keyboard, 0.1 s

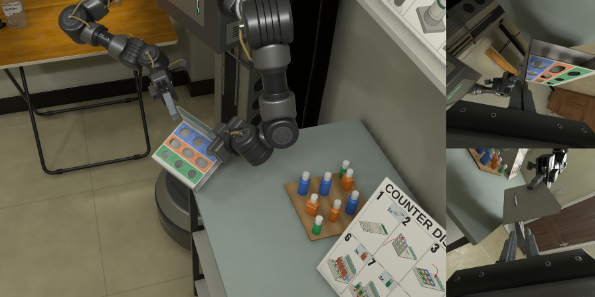R -124 962 1082, 34 26 -90, -19 -92 -34, 17. L -11 925 959, -45 53 72, -62 39 -68, 1. Base. Camera 1964, 1 71 70, 100 -2 0

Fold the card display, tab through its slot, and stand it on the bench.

R> a1 r4 w9 L> d4 f14 k4 q2 j3 x1
